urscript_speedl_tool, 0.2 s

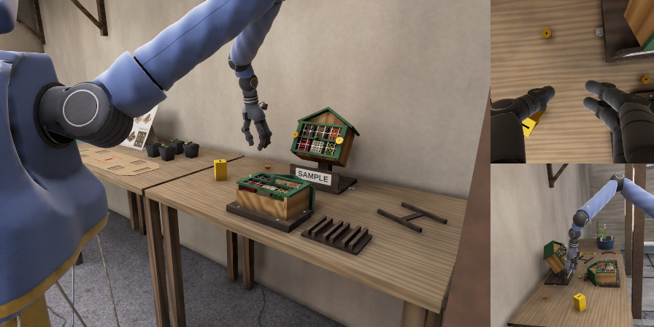R 48 310 1354, 14 98 17, 64 4 -77, 48, tips 0 -40 177, 15 30 178, -15 30 178. Base. Camera 480, 0 28 96, 100 1 0

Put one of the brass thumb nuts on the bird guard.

speedl(in_tool([0.138, -0.095, 0.045, -0.03, -0.20, -0.71]), a=5)
rq_move(185)
set_thumb([0.000, -0.012, 0.000])
set_index([0.000, -0.013, 0.001])
set_middle([0.000, -0.016, -0.002])
set_base([0.000, 0.000, 0.00])
